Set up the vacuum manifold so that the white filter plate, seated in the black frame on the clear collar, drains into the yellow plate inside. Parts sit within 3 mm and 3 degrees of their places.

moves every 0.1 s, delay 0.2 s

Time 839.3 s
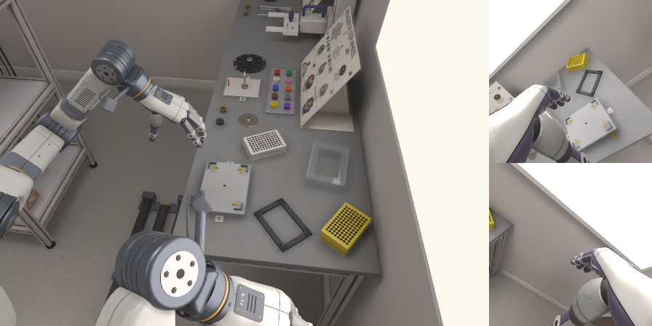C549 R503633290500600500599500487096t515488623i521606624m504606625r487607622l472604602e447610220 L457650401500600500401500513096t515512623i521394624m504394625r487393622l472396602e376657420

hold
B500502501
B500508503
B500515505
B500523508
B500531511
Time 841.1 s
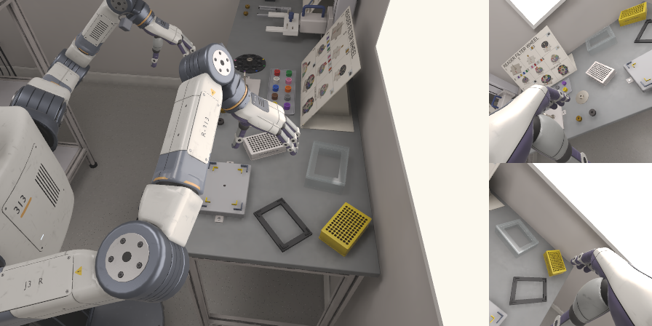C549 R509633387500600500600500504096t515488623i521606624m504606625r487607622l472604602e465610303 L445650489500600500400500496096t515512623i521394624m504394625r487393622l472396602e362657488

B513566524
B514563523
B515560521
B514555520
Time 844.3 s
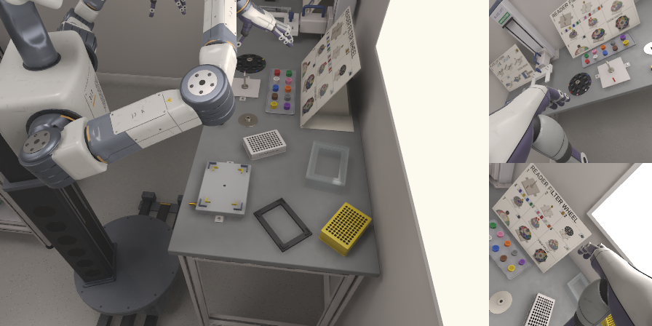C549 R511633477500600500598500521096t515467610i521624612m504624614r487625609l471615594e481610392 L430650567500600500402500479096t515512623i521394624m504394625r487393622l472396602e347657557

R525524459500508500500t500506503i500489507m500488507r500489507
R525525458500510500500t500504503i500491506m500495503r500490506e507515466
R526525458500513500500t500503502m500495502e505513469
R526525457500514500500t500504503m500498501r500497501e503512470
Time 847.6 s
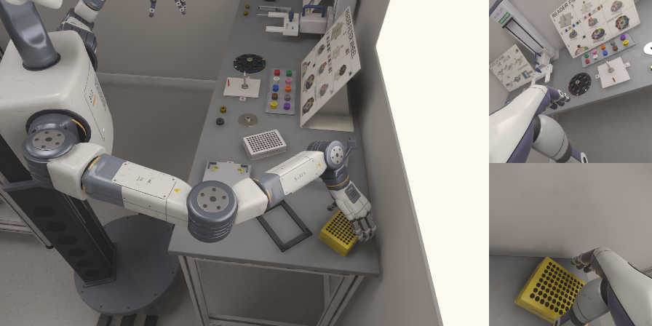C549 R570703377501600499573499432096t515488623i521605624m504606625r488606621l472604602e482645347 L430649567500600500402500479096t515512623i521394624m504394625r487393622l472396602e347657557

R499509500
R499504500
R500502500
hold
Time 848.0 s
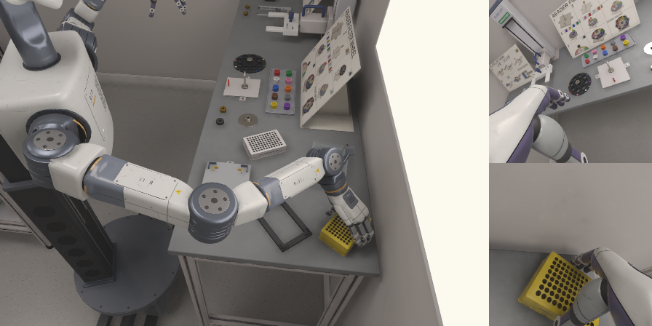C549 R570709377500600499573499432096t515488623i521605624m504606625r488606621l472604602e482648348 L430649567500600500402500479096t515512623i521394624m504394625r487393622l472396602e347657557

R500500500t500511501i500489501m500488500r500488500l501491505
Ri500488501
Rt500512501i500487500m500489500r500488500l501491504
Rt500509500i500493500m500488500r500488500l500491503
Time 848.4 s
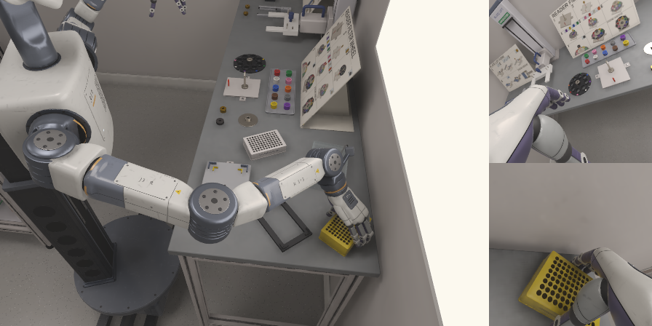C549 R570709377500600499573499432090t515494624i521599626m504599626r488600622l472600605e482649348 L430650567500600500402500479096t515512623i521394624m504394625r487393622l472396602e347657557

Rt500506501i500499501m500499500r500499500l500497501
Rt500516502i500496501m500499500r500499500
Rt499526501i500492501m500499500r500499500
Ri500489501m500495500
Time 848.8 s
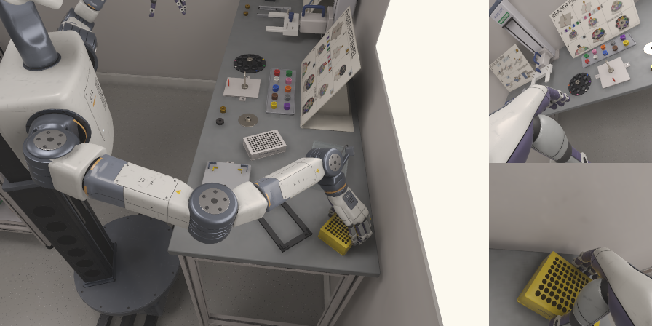C549 R570709377501600499573499432082t516496624i521594626m504593626r487593621l472592608e482649348 L430650567500600500402500479096t515512623i521394624m504394625r487393622l472396602e347657557

Ri500488501m500493500l500498501
Rt499523500i500487501r501496501
hold
Rt498523500
hold
R500496500i500488501r500497500
R499488501
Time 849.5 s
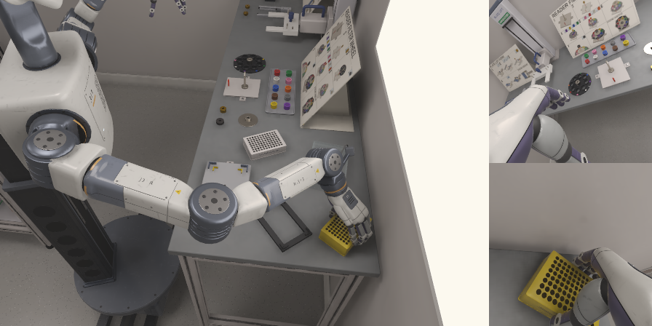C549 R570709377501600499573499432080t516499625i521594626m504595626r488594622l472593608e482649348 L430649567500600500402500479096t515512623i521394624m504394625r487393622l472396602e347657557

R491480504500499500500e499489490
R479474509500498500500e497485482
R466475514500496500500
R456484518500493501500
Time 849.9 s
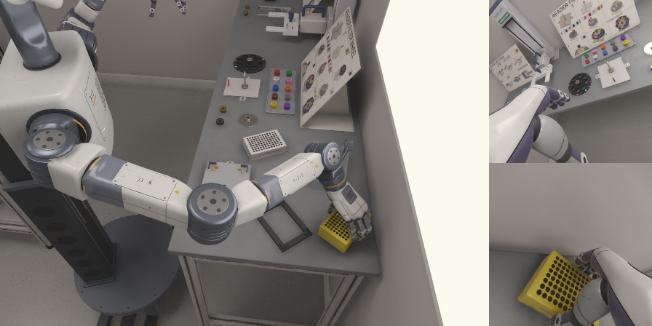C549 R567703378501600499574499432080t515499625i521594626m504595626r487595622l472592608e482646346 L430649567500600500402500479096t515512623i521394624m504394625r487393622l472396602e347657557

R451491520500490501500
R449495521500488501500
R449495522500487501500e491497481
R448496522500486501500e493497486
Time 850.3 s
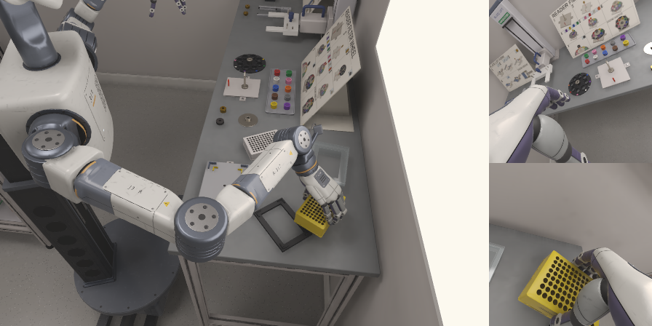C549 R549697386501600499581499441080t515499625i521594626m504595626r487595622l472592608e478643335 L430650567500600500402500479096t515512623i521394624m504394625r487393622l472396602e347657557

R448495522500486501500e494499489
R449496522500487501500e496500493
R449495522500487501500e497499494
R448495522500486501500e499499498
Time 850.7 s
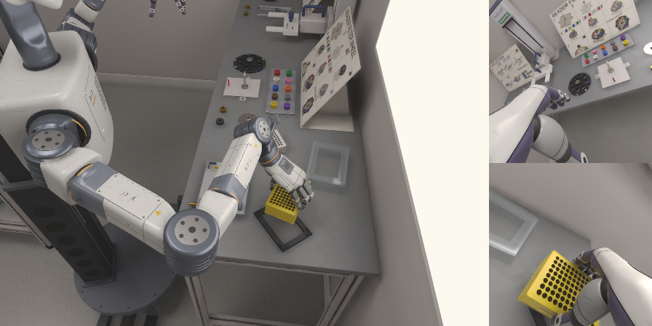C549 R525694397501600499592498460080t515499625i521594626m504595626r487595622l472592608e474643328 L430650567500600500402500479096t515512623i521394624m504394625r487393622l472396602e347657557

R448495522500486501500e501500502
R449496522499487500500e504502506
R452497521499488500500e506503511
R456499519500491501500e507504515
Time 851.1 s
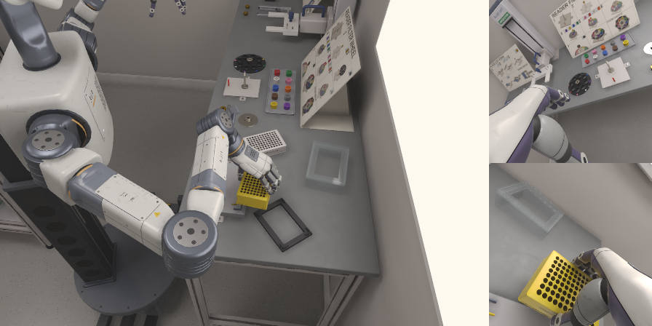C549 R503692406502600499598498479080t515499625i521594626m504595626r487595622l472592608e475643328 L430649567500600500402500479096t515512623i521394624m504394625r487393622l472396602e347657557

R463503516500494501500e508505517
R471508513500497501500e507508518
R481512509e505508513
R490513504e501509507
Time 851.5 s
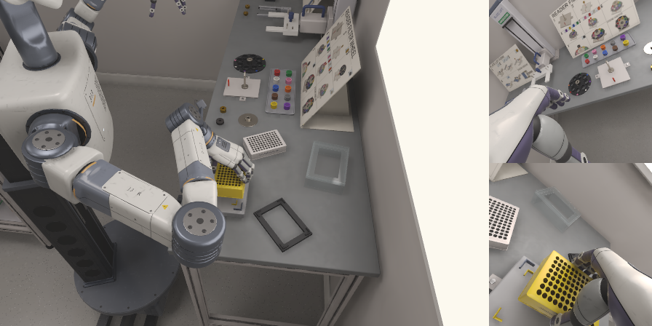C549 R487693413502600499599498488080t515499625i521594626m504595626r487595622l472592608e478645335 L430650567500600500402500479096t515512623i521394624m504394625r487393622l472396602e347657557

R497510501e500506501
R499505500
hold
hold
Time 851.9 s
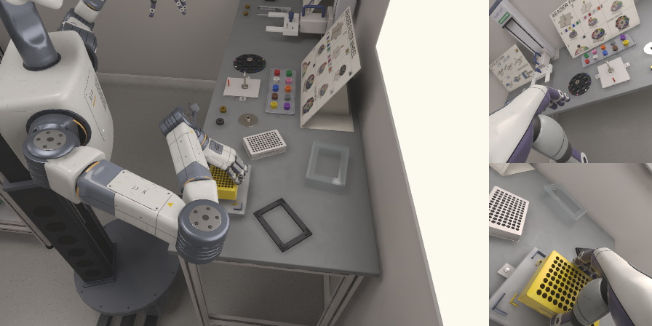C549 R484698414501600499599499488080t515499625i521594626m504595626r487595622l472592608e478648337 L430650567500600500402500479096t515512623i521394624m504394625r487393622l472396602e347657557

Rt497523500m501494500l501498501
R500502500
R500504501499500501500l501499500
R500506502t499523500l500498501
R500506501
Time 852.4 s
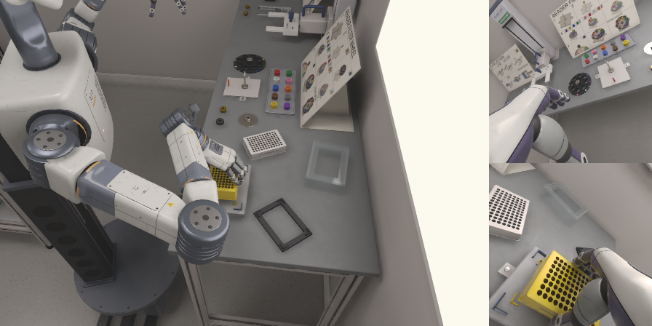C549 R484699414500600498599499489080t514499625i521594626m504595626r487595622l473592608e478648337 L430649567500600500402500479096t515512623i521394624m504394625r487393622l472396602e347657557

R500506500
R501505500
R500505500
R500505500
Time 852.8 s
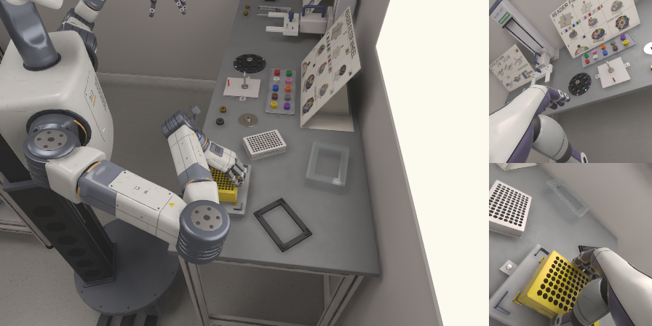C549 R484701415500600498599500489080t514499625i521594626m504595626r487595622l473592608e478649338 L430650567500600500402500479096t515512623i521394624m504394625r487393622l472396602e347657557

R500504500
R500503500
R500502500
hold
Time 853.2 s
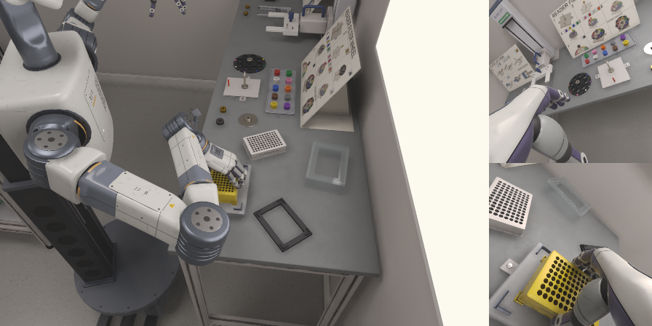C549 R484703415500600498599500488080t514499625i521594626m504595626r487595622l473592608e478650338 L430649567500600500402500479096t515512623i521394624m504394625r487393622l472396602e347657557

hold
Rt500511501i500494501m500497500r500498500l500499500
Rt499500500i500499500m500499500r500500501l499500500
Rt500498500i500502500m500502500r500502500l500502499
Rt500496500i500504500m500504500r500504500
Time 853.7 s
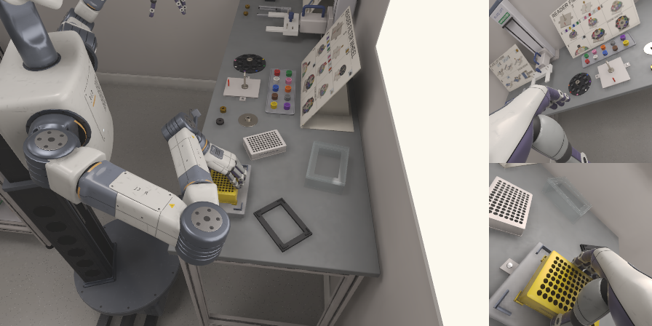C549 R484703415500600498599499488081t515499624i521595626m504595626r487595622l473592608e478651338 L430650567500600500402500479096t515512623i521394624m504394625r487393622l472396602e347657557

Rt500492499i500509499m500510500r500511500l500511495
Rt500488497i500512497m500513498r500513498l500512494
Rl500509495
Rt501495498l500504498
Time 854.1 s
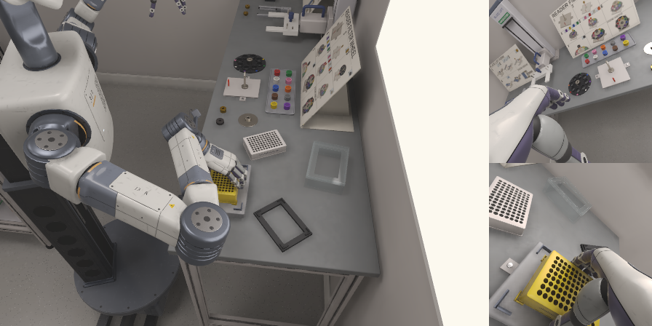C549 R484703415500600498599500489096t514492624i521602625m504602626r487603622l473599605e478651338 L430650567500600500402500479096t515512623i521394624m504394625r487393622l472396602e347657557

Rl499503498
hold
R501494500t500492496i500511493m500510493r500507495l500508494
R502482500t503487492r500512492l499513490
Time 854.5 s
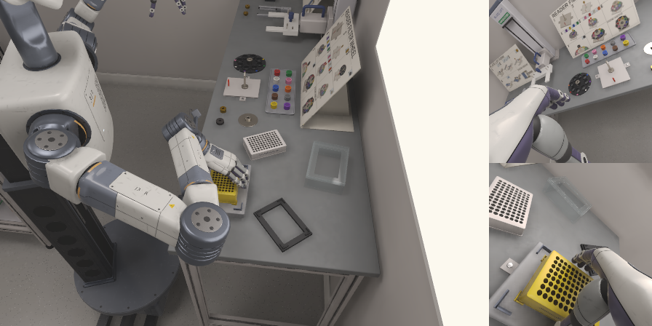C549 R484703415500600498599500489096t515485621i521609623m504610624r487610620l473606601e478651338 L430650567500600500402500479096t515512623i521394624m504394625r487393622l472396602e347657557

R510472502t500489493i500510493m500510493r500511493
R523467506t500494496e504479502
R538471509500502500500t498498498i500502498e505479503
R548483512501503500500e505485507
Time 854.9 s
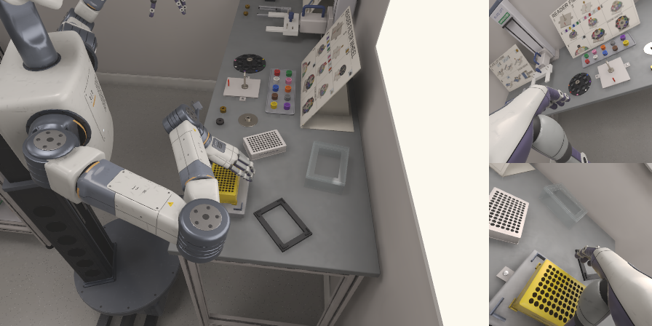C549 R489693416500600498599500488096t516473614i521620615m504621616r487622612l472617593e479645338 L430649567500600500402500479096t515512623i521394624m504394625r487393622l472396602e347657557

R552493513500503500500
R555495513500503500500
R554496513501504499500
R554497513501504499500e506497518
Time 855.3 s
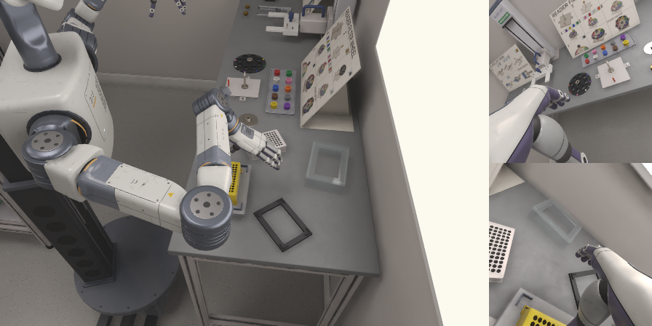C549 R508688420499600498599500485096t515473614i521621614m504622616r487622612l472617592e481641340 L430650567500600500402500479096t515512623i521394624m504394625r487393622l472396602e347657557

R554497513501504499500e507496524
R554497513501504499500e507497527
R554498513501504499500e507496530
R554497513500504499500
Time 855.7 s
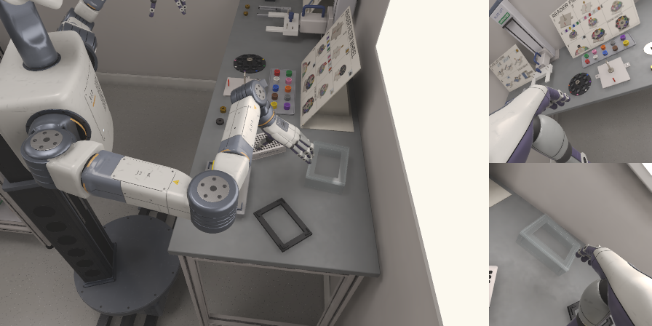C549 R531686425499600499598501479096t515473614i521621614m504622616r487622612l472617592e484640349 L430649567500600500402500479096t515512623i521394624m504394625r487393622l472396602e347657557

R553500513500504499500
R552503513501503499500
R544512510500502498500
R530523507500501498500
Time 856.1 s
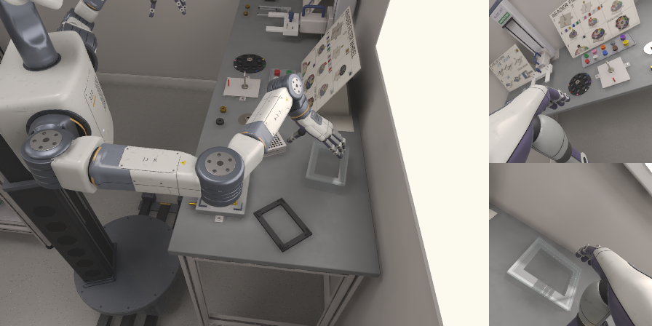C549 R554686430498600500596501473096t515473614i521621614m504622616r487622612l472617592e486638363 L430649567500600500402500479096t515512623i521394624m504394625r487393622l472396602e347657557

R517527504
R507523502
R502515501
R500508500
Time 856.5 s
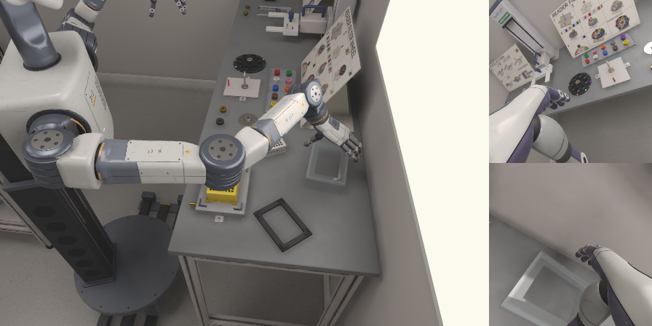C549 R566695432499600500596501472096t515473614i521621614m504622616r487622612l472617592e486643377 L430650567500600500402500479096t515512623i521394624m504394625r487393622l472396602e347657557

hold
hold
hold
R500508500e500500501
R500516500500501500500t500502501i500497502m500498502r500498502l500499501
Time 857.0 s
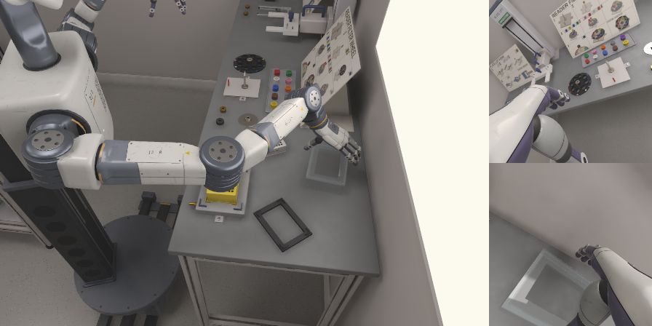C549 R566697433500600500596500472096t515473614i521621614m504622616r487622612l472617592e486644377 L430649567500600500402500479096t515512623i521394624m504394625r487393622l472396602e347657557

R500519500t500504502i500499500m500499500
R500518499t500502502i500497503m500496503r500495503l500497503
R500515500t500503503i500497503m500496503
R500510500t500502502
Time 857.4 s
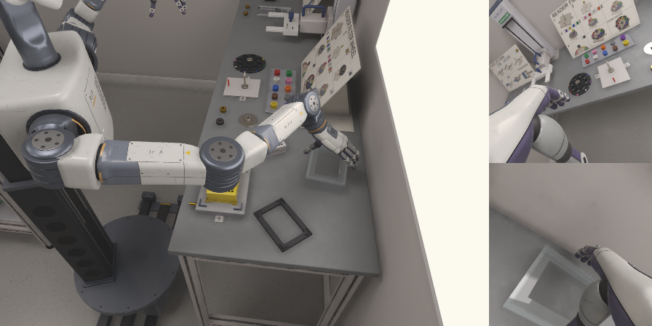C549 R566702432500600500596500471096t515475615i521619615m504620617r487621613l472616593e486646377 L430650567500600500402500479096t515512623i521394624m504394625r487393622l472396602e347657557

Rt500503501i500498500m500499500
Rt500510503i500496501m500498500r500496503l500496503
Rt500512504i500495502m500497500
Rt501518505i500492503m500495501
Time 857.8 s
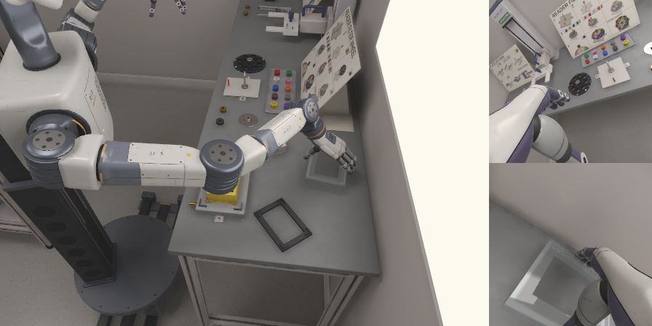C549 R566707432500600500596500471096t515477617i521616618m504617619r487617615l472614595e485648378 L430649567500600500402500479096t515512623i521394624m504394625r487393622l472396602e347657557

Rt501518505i500491503m500495501
R500501500i499491503r500495502
Rt500517504i499489504m500495502l500499501
hold
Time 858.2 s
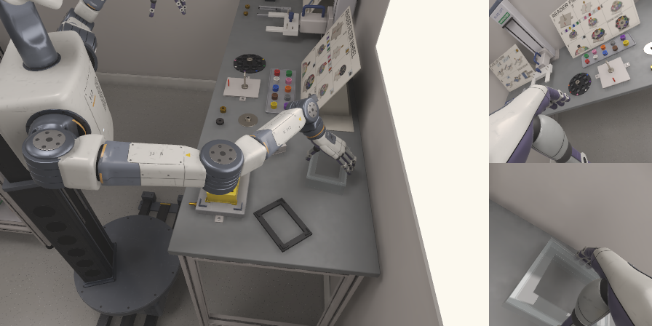C549 R566707432500600500596500471096t515485620i521614618m504614619r487614618l472610598e485648378 L430649567500600500402500479096t515512623i521394624m504394625r487393622l472396602e347657557

Rt500518504i500488505m500494502r500495502l500498502
Rm500494502
hold
R500500500
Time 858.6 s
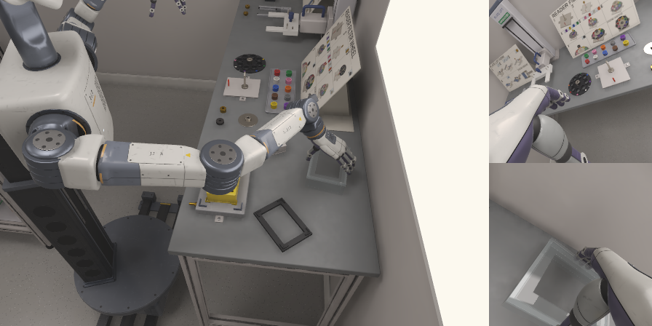C549 R566707432500600500596500472096t515485620i521613619m504613620r487613618l472609599e485648378 L430649567500600500402500479096t515512623i521394624m504394625r487393622l472396602e347657557

R499493500
R495484499
R485473497500500500500
R471467494500499500500
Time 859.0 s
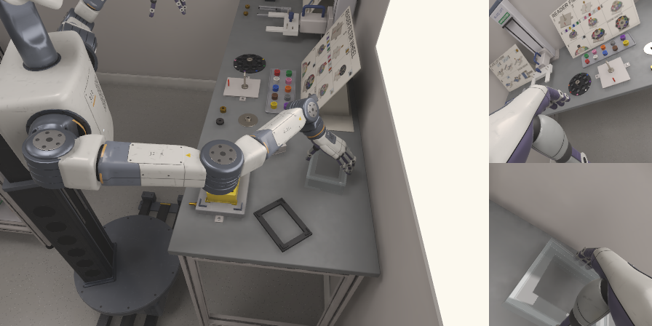C549 R565706432500600500596500472096t515485620i521613619m504612621r487612619l472607600e485648377 L430650567500600500402500479096t515512623i521394624m504394625r487393622l472396602e347657557

R458471490500498500500e502486462
R450479488500497500500e499489459
R446485487500497501500e496494460
R446487488500496501500t498519503r501495502e495496466
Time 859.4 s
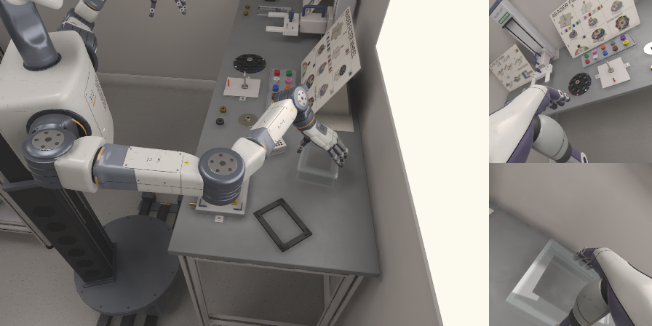C549 R554695430501600500596499473096t516485621i521613619m504613621r487612619l472607600e486643365 L430649567500600500402500479096t515512623i521394624m504394625r487393622l472396602e347657557

R445486488500496501500e494495469
R444486488499496501500e494495473
R445486487499496501500t497518503r501494502e494495477
R445487487500496501500e494494481
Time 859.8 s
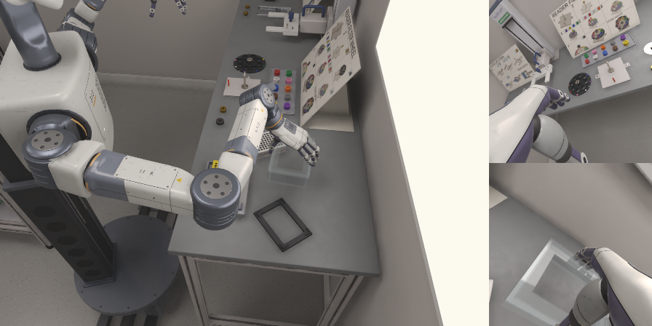C549 R531689425501600500598499478096t516486621i521614619m504613621r488613619l472607600e484641350 L430650567500600500402500479096t515512623i521394624m504394625r487393622l472396602e347657557

R446487488500496501500
R446487488500496501500
R449488489500497501500e497488490
R454491490499498501500e500475495
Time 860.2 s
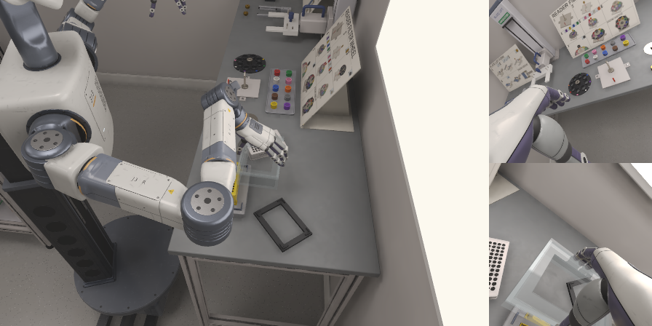C549 R508684420501600500599499483096t515486621i521614619m504613621r488613619l472607600e481639341 L430650567500600500402500479096t515512623i521394624m504394625r487393622l472396602e347657557

R463499492e501477499
R471506494e500484501 Le499498500
R482510497500499501500e501490500
R492511498e500495501 Le501502500
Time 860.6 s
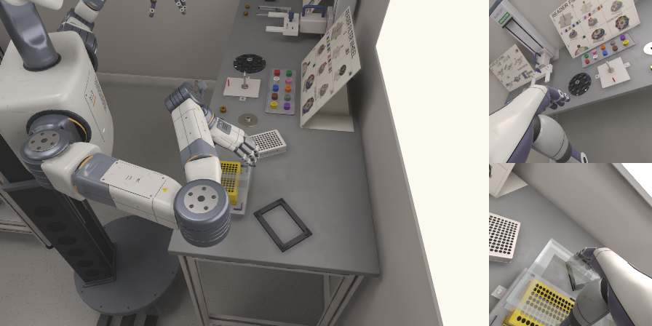C549 R489681416501600500599499487096t515486621i521614619m504613621r488613619l472607600e480632338 L430649567500600500402500479096t515512623i521394624m504394625r487393622l472396602e347657557

R498507499e500496500
Rt497517503i499487504m501495501r500494502
R500498501
hold
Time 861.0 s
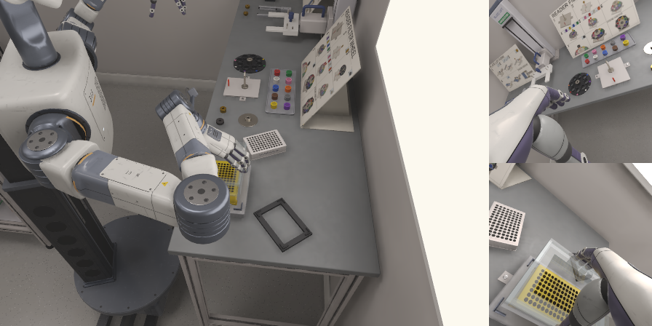C549 R484686415500600500599500487096t515486621i521614619m504613621r488613619l472607600e480630338 L430650567500600500402500479096t515512623i521394624m504394625r487393622l472396602e347657557

R500499500
R500502499
R500506499501501499500
R500509499
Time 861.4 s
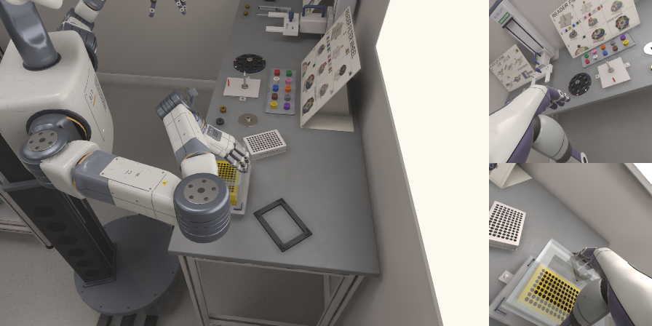C549 R484686415500600500599500488096t514485621i521613619m504613621r487613619l472607600e480630339 L430649567500600500402500479096t515512623i521394624m504394625r487393622l472396602e347657557

R499512500
R500515500
R500517500
R500516500
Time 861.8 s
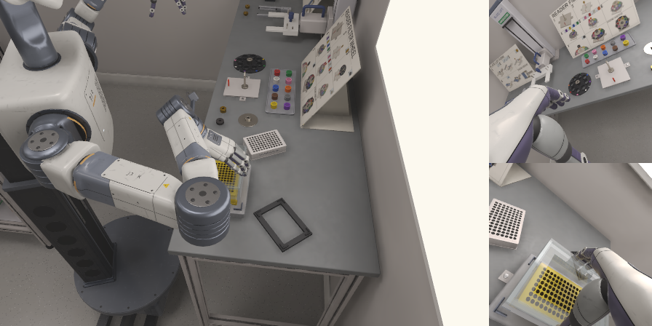C549 R484690415501600501599499487096t514485621i521613619m504613621r487613619l472607600e480634338 L430649567500600500402500479096t515512623i521394624m504394625r487393622l472396602e347657557

R500513500
R500510500
R499508500
R499506500
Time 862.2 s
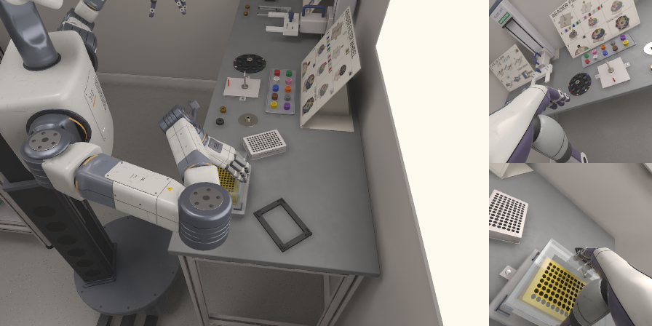C549 R484697415501600501599499487096t514485621i521613619m504613621r487613619l472607600e480637339 L430650567500600500402500479096t515512623i521394624m504394625r487393622l472396602e347657557

R500505500
R500503500
R500502500
hold
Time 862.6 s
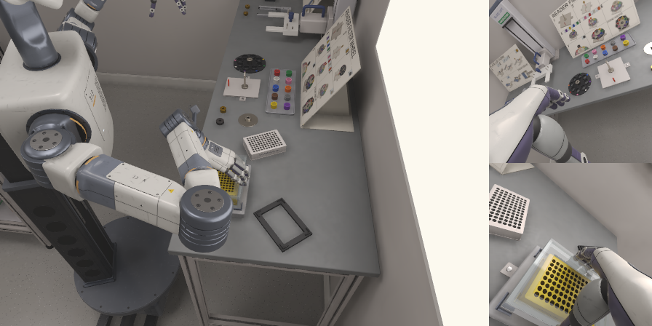C549 R484700415501600501599499487096t514485621i521613619m504613621r487613619l472607600e480639339 L430650567500600500402500479096t515512623i521394624m504394625r487393622l472396602e347657557

Rt499517503i500487504m500495501r500493502
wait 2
Rt499508502i500494503m500497501r500497501
Rt499500500i499500500m501500500r500501500l500501500
Rt500498499i500502499m500502499r500502499l500502498
Rt500496498i500504497m500504497r500504497l500504497
Rt505490495i500508494m500506495r500512491l500511491
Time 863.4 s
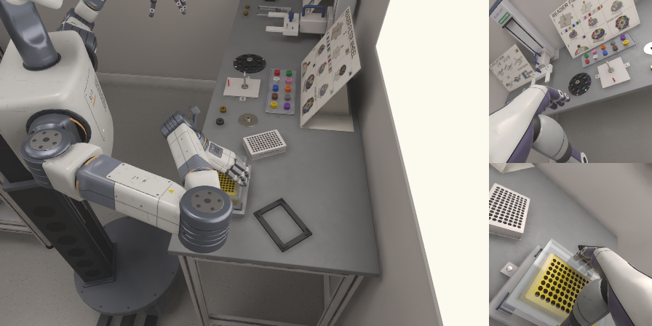C549 R484700415501600501599499487096t514484620i521615619m504614621r487614619l472607600e480639339 L430650567500600500402500479096t515512623i521394624m504394625r487393622l472396602e347657557

R500500500t500489493i500509493m500507495r500509493
Rt502492495i500503498m500505497r500505496l499507494
Rt498497498
R500496500
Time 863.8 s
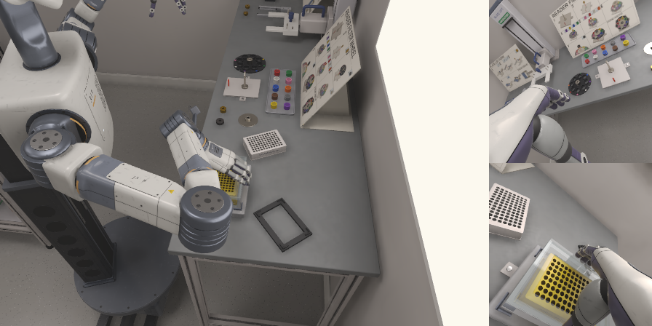C549 R484700415501600501599499487096t517475616i521622613m504619616r487623612l472617593e480639339 L430650567500600500402500479096t515512623i521394624m504394625r487393622l472396602e347657557

R499488500m500501500e501489500
R499481500
R500476501
R501477500
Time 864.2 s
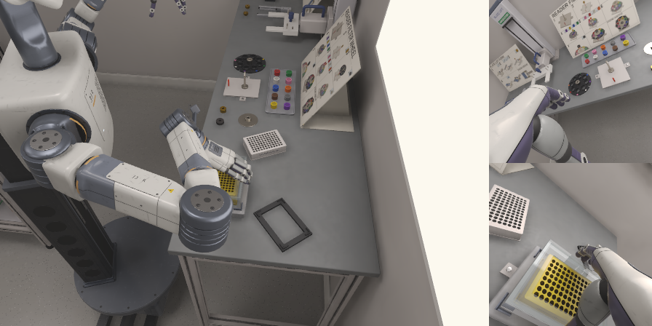C549 R484698415501600501599499487096t515472614i521621614m504622615r487623611l471619591e480637339 L430649567500600500402500479096t515512623i521394624m504394625r487393622l472396602e347657557

R500482500
R500489500
hold
hold
